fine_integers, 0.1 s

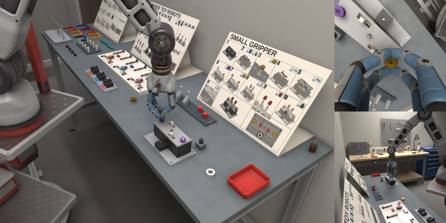R 699 212 98, -1 0 -100, -98 -22 1, 0, tips 19 -4 146, 18 8 145, -18 6 146, -18 -6 145. Camera 1030 -471 619, -34 75 -56, 91 41 0
69944,21235,9812,24450,-19614,-108,0,1875,-383,14580,1842,779,14522,-1842,573,14554,-1842,-553,14533

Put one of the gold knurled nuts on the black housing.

69865,21416,9412,24437,-19634,-100,0,1840,355,14215,1842,-230,14073,-1842,-603,13990,-1842,523,14000
